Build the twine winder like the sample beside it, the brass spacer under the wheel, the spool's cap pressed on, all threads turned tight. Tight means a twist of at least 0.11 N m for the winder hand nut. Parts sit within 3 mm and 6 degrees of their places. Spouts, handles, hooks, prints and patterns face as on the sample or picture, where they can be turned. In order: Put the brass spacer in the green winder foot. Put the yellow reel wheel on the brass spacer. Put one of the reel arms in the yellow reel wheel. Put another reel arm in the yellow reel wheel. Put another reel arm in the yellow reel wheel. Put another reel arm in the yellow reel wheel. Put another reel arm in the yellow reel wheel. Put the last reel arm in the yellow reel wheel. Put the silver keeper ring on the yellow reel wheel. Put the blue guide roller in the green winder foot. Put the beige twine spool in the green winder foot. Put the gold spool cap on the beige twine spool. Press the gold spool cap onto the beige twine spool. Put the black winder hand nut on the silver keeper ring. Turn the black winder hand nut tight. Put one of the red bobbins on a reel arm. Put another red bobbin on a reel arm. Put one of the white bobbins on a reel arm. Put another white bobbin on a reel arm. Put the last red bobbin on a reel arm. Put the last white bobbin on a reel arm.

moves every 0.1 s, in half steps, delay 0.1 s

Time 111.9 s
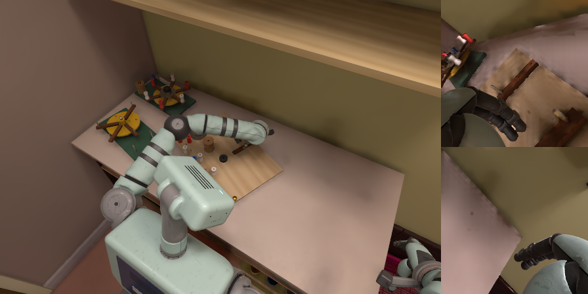C552 R592645283500600500553500585081t513490603i518589604m503590605e566654214 L519715423500600500556500417026t512480604i520441605m506441605e459655395

L498520503
L496530505
L496532502
L497524500
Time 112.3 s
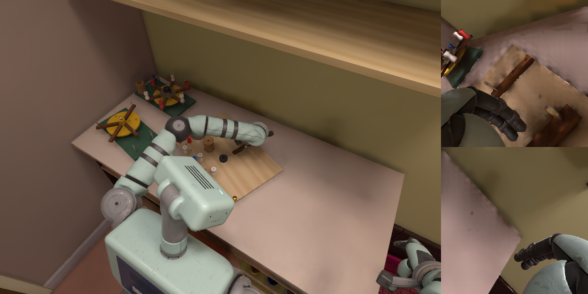C552 R592645283500600500553500585081t513490603i518589604m503590605e566654214 L519719424500600499557500418026t512480604i520441605m506441605e459658395

L498514499
hold
Lt501500500
L497498498500498500500
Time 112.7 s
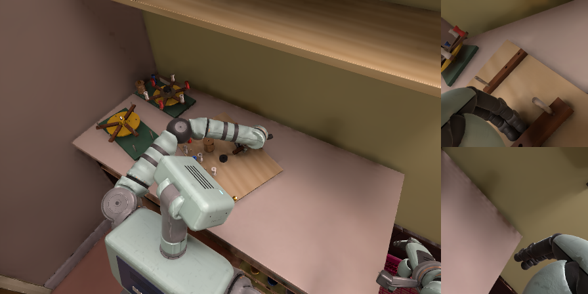C552 R592645283500600500553500585081t513490603i518589604m503590605e566654214 L519723424500600500557500418026t512480604i520441605m506441605e460661395

hold
L497498500t501501500
Lt500496500i500504500m500505500
hold
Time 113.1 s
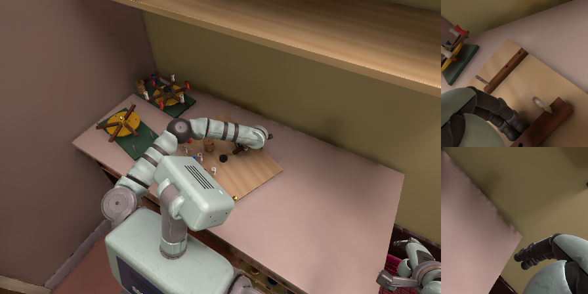C552 R592645283500600500553500585081t513490603i518589604m503590605e566654214 L519723424500600500558500418026t512480604i520442605m506442605e460661395

Li500504500m500505500
Lt500496500i500505500m500505500
Lt500496500m500505500
Lt500496500i500505500m500505500
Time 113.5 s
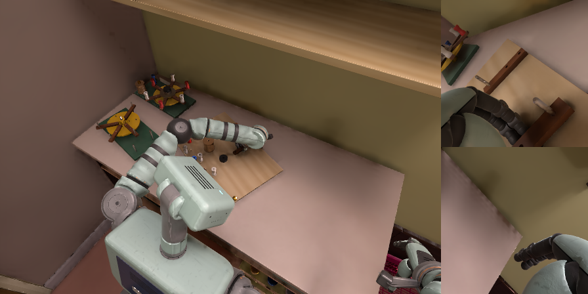C552 R592645283500600500553500585081t513490603i518589604m503590605e566654214 L519723424500600499558500418017t512477605i520447605m506448605e460661395

Lt501500500i500505500m499500500
Lt500498500i500502500m500501500
Lt501493498m500503499
Lt501488497i499503499m500505498
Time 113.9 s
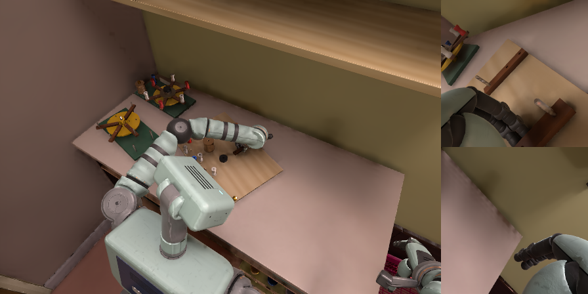C552 R592645283500600500553500585081t513490603i518589604m503590605e567654214 L519723424500600500558500418015t513477605i520450606m505449606e460661395

Lt501485496i499505498m499506497
hold
Li499506498m500507497
hold
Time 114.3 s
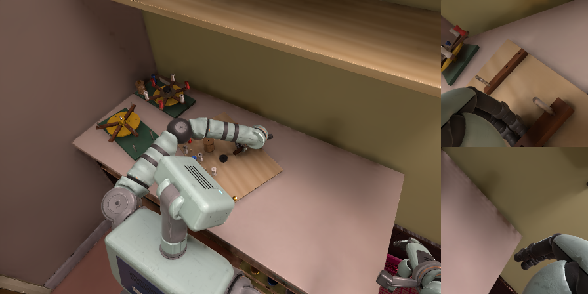C552 R592645283500600500553500585081t513490603i518589604m503590605e567654214 L519723424500600500558500418013t513475605i520449605m505450605e460661395

hold
hold
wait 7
L497496498
L496486499
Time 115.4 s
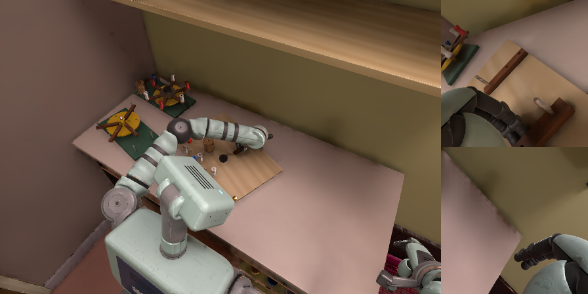C552 R592645283500600500553500585081t513490603i518589604m503590605e566654214 L519723424500600500558500418013t513475605i520450605m506450605e460661395

L497470500
L493452500
L483434502500502500500
L463432510
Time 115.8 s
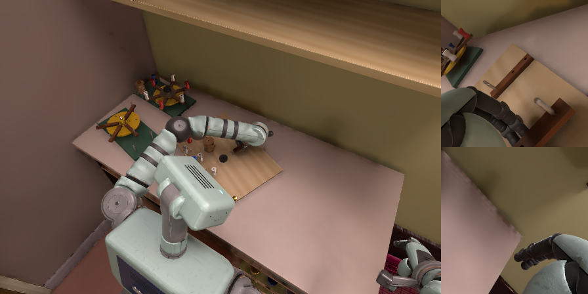C552 R592645283500600500553500585081t513490603i518589604m503590605e566654214 L518718424500600500558500418013t513475605i520450605m506450605e459657395

L432446521500504500500e435472526
L406466529500508500500
L391484536500508500500
L385494536500508500500
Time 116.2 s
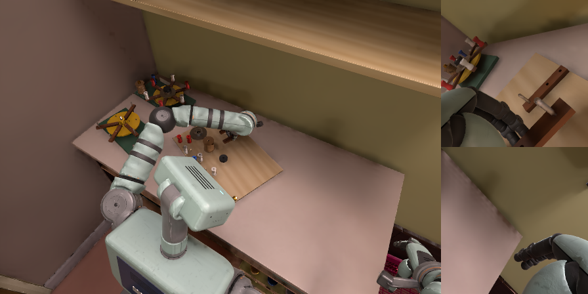C552 R592645283499600500553500585081t513490603i518589604m503590605e567654214 L505706428500600500554500416013t513475605i520450605m506450605e444649400

L382496537499508502500
L382496537499508502500
L382498537500508500500
L385496536500508500500
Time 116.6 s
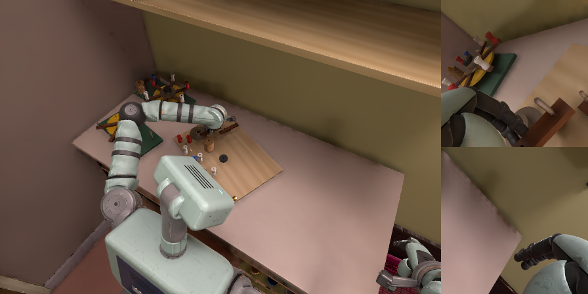C552 R592645283499600500553500585081t513490603i518589604m503590605e566654214 L479705436500600500549500413013t513475605i520450605m506450605e417649404

L385496536499506502500
L385496536499506502500
L382496537500508500500
L384496535500508500500
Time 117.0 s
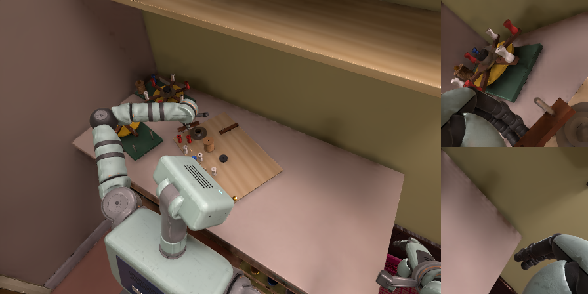C552 R592645283499600500553500585081t513490603i518589604m503590605e567654214 L454705444500600500544499410013t513475605i520450605m506450605e392652400

L385496536500508500500
L385496536502508501500
L385496536502508501500
L386496535500508500500
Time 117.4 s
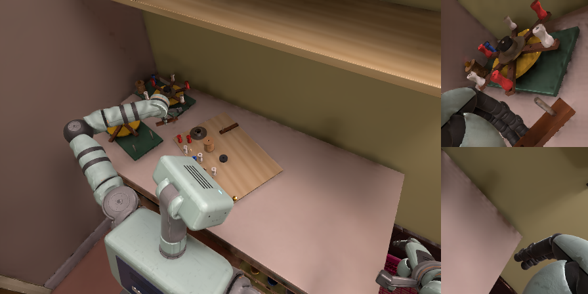C552 R591645283500600500553500585081t513490603i518589604m503590605e567654214 L428705452501600500538500407013t513475605i520450605m506450605e373656389

L386496535500508500500
L392498534502508501500
L406502529502506501500
L429508522499506502500
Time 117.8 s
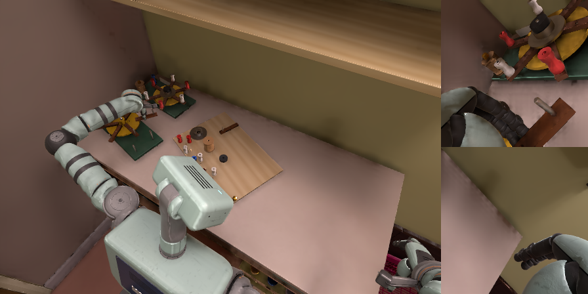C552 R591645283500600500553500585081t513490603i518589604m503590605e567654214 L403705460501600500532500405013t513475605i520450605m506450605e363656379

L456516512
L480516503t502486496
L496506499
L498498499502500501500
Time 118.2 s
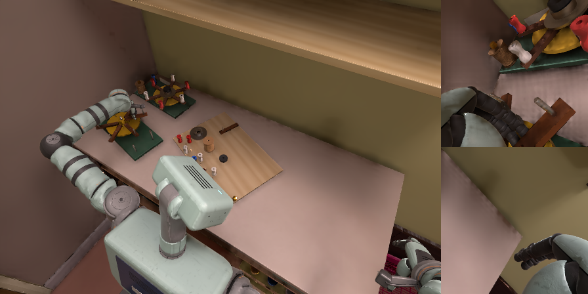C552 R591645283500600500553500585081t513490603i518589604m503590605e567654214 L392708464500600499529499404013t513475605i520450605m506450605e361657377

hold
hold
L502502501501504498500
L502508504501506498500
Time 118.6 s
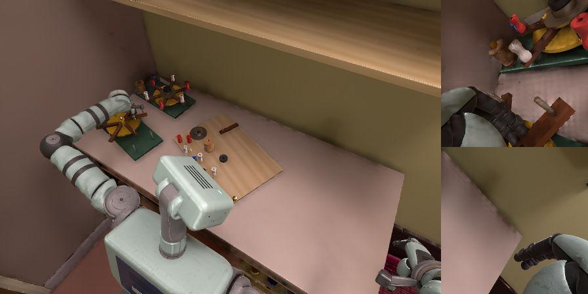C552 R591645283500600500553500585081t513490603i518589604m503590605e567654214 L392708464500600500529500404013t513475605i520450605m506450605e361657377

L502510501501504498500
L500510500
L498510499
L500510497
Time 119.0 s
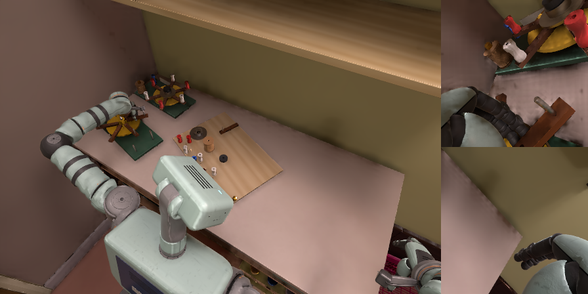C552 R591645283500600500553500585081t513490603i518589604m503590605e567654214 L392711465501600500526500404013t513475605i520450605m506450605e361657377

hold
hold
hold
L498496503500492500500
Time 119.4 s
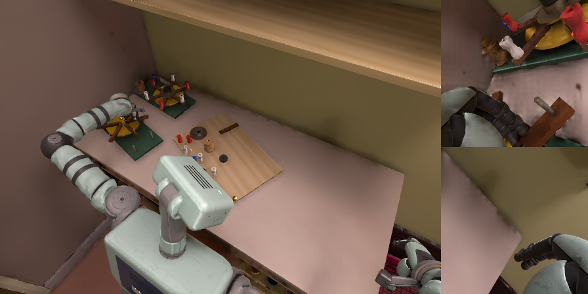C552 R591645283500600500553500585081t513490603i518589604m503590605e567654214 L392713465501600500526500404013t513475605i520450605m506450605e361657377

L497496508500484500500
L496496509500478500500
L494496511500474500500
L493496512502472501500
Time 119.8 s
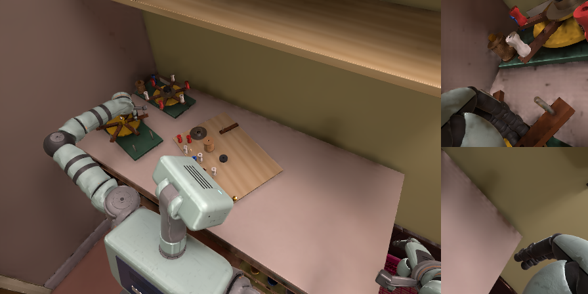C552 R591645283500600500553500585081t513490603i518589604m503590605e567654214 L391713466501600500537500407013t513475605i520450605m506450605e363657379

L489496514502468501500
L488496513500466500500
L488496513500464500500
L485496514500462500500
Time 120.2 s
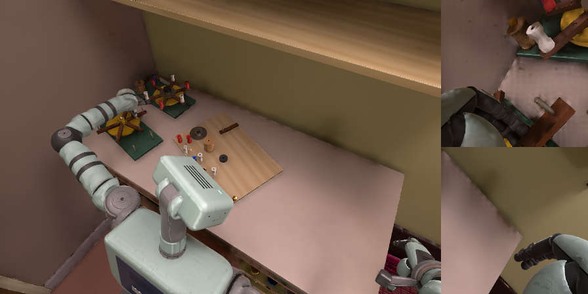C552 R591645283500600500553500585081t513490603i518589604m503590605e567654214 L389713469501600501558500418013t513475605i520450605m506450605e367658384

L483498512500462500500e531500528
L484498511502462501500
L483496510502464501500
L482498507500466500500
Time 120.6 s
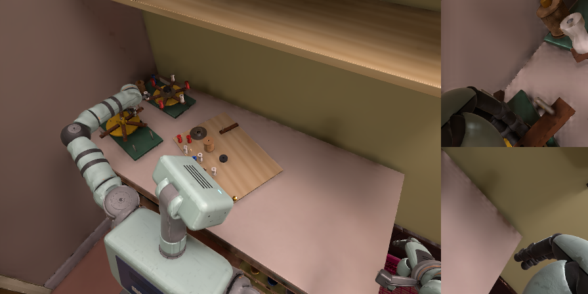C552 R591645283500600500553500585081t513490603i518589604m503590605e567654214 L386713473501600501579500439013t513475605i520450605m506450605e372659390

L482496507500468500500
L484496505500470500500
L486498502500474500500
L489496502502478501500
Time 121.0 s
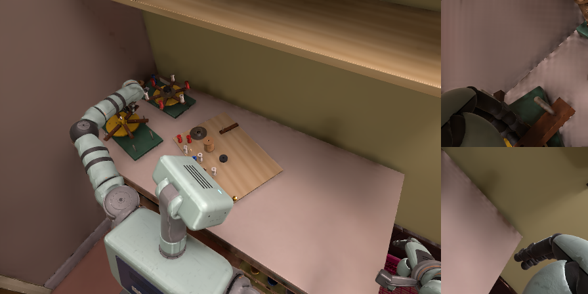C552 R591645283500600500553500585081t513490603i518589604m503590605e567654214 L382713475501600501592499461013t513475605i520450605m506450605e378660394

L489496502502482501500
L494496501500490500500
hold
L500496497
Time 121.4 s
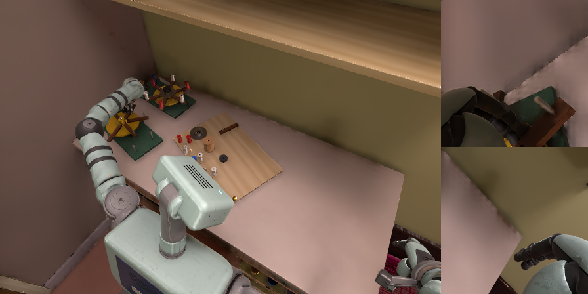C552 R591645283500600500553500585081t513490603i518589604m503590605e567654214 L380713475501600501596500473013t513475605i520450605m506450605e381661396

hold
Lt501490497i499504498m499505498
Lt500497499i500502499m500502499
Lt500501500i500499500m500499500
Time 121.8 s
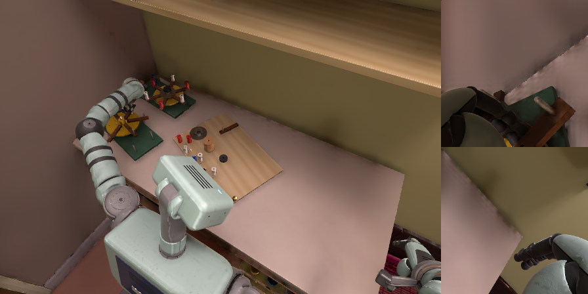C552 R591645283500600500553500585081t513490603i518589604m503590605e566654214 L380713475500600501596500473013t513475605i520449605m506450605e381661396

Lt500501500i500499500m500499500
Lt500501500i500498500m500498500
Lt500502500i500497500m500497500
Lt500505500i500493500m500493500
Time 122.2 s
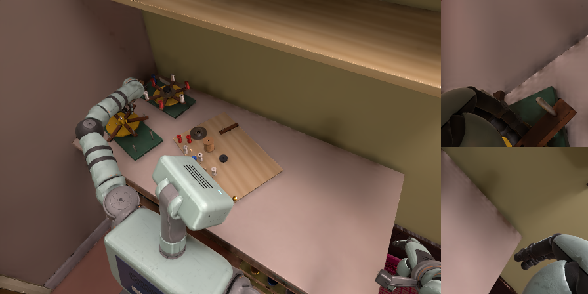C552 R591645283500600500553500585081t513490603i518589604m503590605e567654214 L380713475500600501596500473016t513477605i520448605m506448605e381661396

hold
Lt500502500
Lm499498500
hold
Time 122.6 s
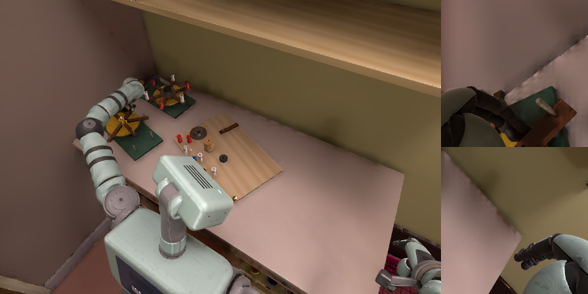C552 R591645283500600500553500585081t513490603i518589604m503590605e567654214 L380713475500600501596500473027t513481605i520441605m506441605e381661396

hold
L500494497
L500480497
L504464498
L525448494500504500500
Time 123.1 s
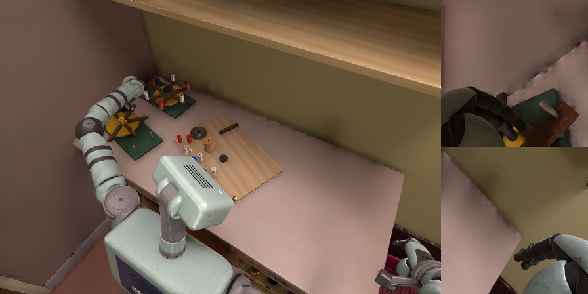C552 R591645283500600500553500585081t513490603i518589604m503590605e567654214 L380710475500600501596500473027t513481605i520441605m505441605e381660396

L548442489500508500500
L578458483500512500500
L602478481500516500500
L614492481499520502500e536488515
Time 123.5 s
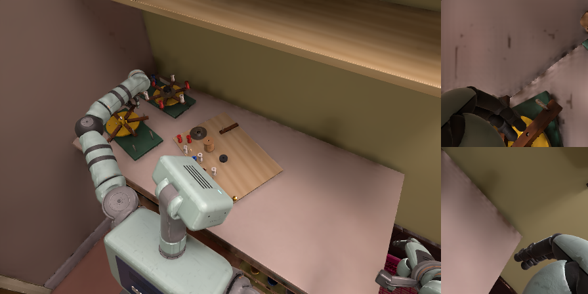C552 R591645283500600500553500585081t513490603i518589604m503590605e567654214 L394701473501600501594500466027t513481605i520441605m505441605e382657396

L617496480498520499500e546486519
L617496478498520499500
L615496476500520500500
L616496479500518500500
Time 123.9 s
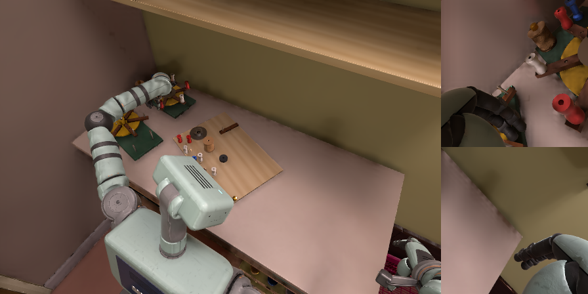C552 R591645283500600500553500585081t513490603i518589604m503590605e567654214 L420700469500600501588501452027t513481605i520441605m505441605e390654399

L616496479498518499500
L616498479500520497500
L616498479501520498500
L616496479500520500500
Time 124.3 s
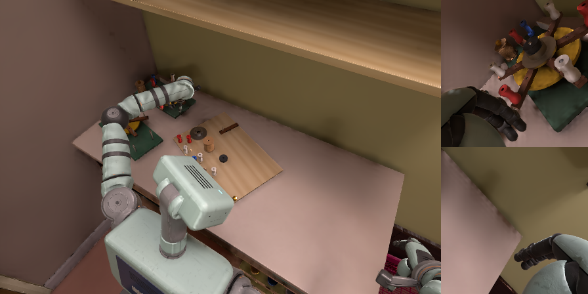C552 R592645283500600500553500585081t513490603i518589604m503590605e567654214 L447700465500600501579500439027t513481605i520441605m505441605e404653404

L616496479498520499500
L614496478498520499500
L614498478501520498500
L616498479501518498500
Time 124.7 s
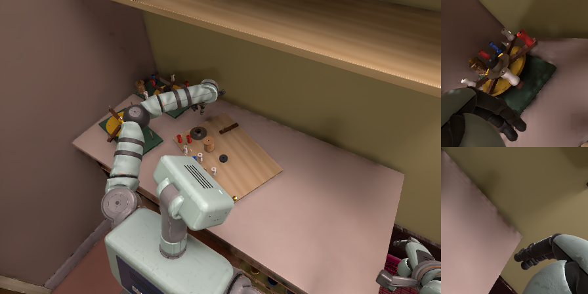C552 R592645283500600500553500585081t513490603i518589604m503590605e566654214 L473700461500600500569500428027t513481605i520441605m505441605e422653405

L613498480501518498500
L608506479501520498500
L599518482500518500500
L571540486501512498500
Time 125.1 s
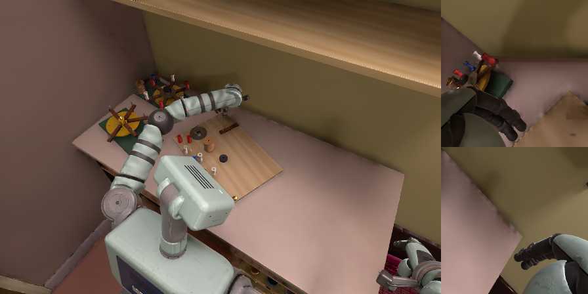C552 R592645283500600500553500585081t513490603i518589604m503590605e566654214 L496701458500600500560500420027t513481605i520441605m505441605e443657402

L540558493501508498500
L514552498
L501534498
L496514499
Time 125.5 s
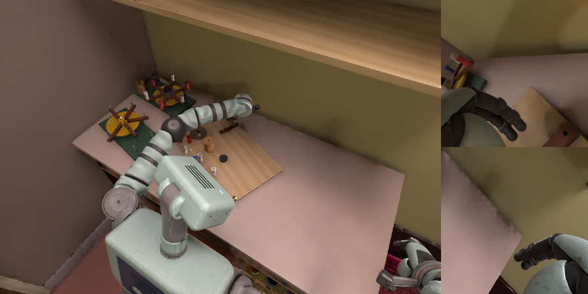C552 R592645283500600500553500585081t513490603i518589604m503590605e566654214 L508712456500600500554500416027t513481605i520441605m505441605e454664400

L497502498
L497498498
hold
hold
hold
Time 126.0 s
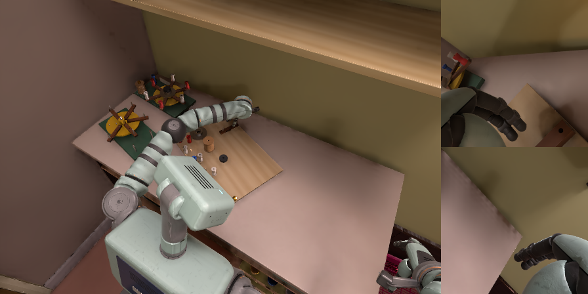C552 R592645283500600500553500585081t513490603i518589604m503590605e566654214 L508714456500600500554500416027t513481605i520441605m505441605e454666400

L494496498
L491496498
hold
hold
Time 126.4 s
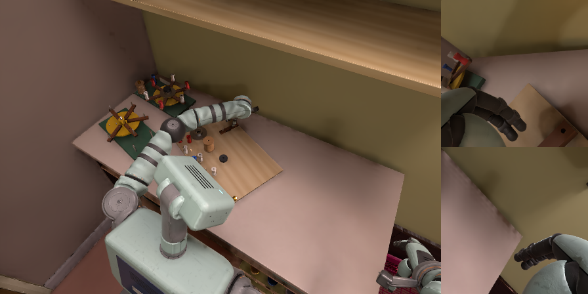C552 R592645283500600500553500585081t513490603i518589604m503590605e566654214 L507714456500600500554500416027t513481605i520441605m505441605e453665400

hold
L498508499
L497520500
L497530500
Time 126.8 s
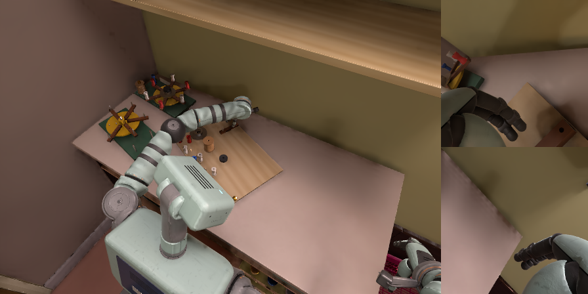C552 R592645283500600500553500585081t513490603i518589604m503590605e566654214 L507716456500600500554500416027t513481605i520441605m505441605e453666400

L497532500
L496526499
L497518498
L497508498
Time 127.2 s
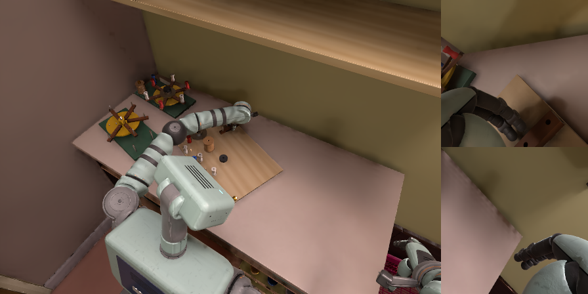C552 R592645283500600500553500585081t513490603i518589604m503590605e566654214 L507723456500600500554500416027t513481605i520441605m505441605e453670401

hold
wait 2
Lt499494500i500505500m500505500
L496498499
Lt500494500i500505500m500505500
